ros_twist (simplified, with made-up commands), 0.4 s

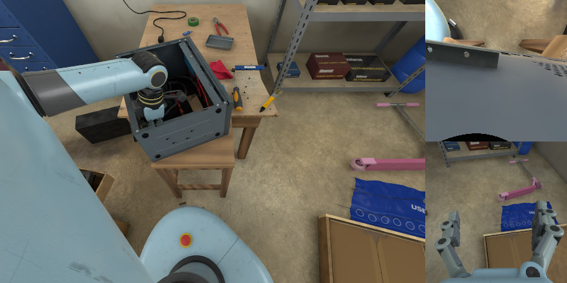R 526 -268 615, 83 21 -52, 36 -91 21, 104. L 221 418 483, -24 7 -97, 27 96 1, 8. Camera 127 47 979, 36 36 -86, 70 -71 0

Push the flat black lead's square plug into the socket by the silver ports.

right_twist: {linear: {x: 0.000, y: -0.001, z: 0.000}, angular: {x: 0.00, y: 0.00, z: 0.00}}
right_gripper: {position: 0.104}
left_twist: {linear: {x: 0.006, y: -0.003, z: 0.027}, angular: {x: 0.00, y: 0.00, z: -0.02}}
left_gripper: {position: 0.010}
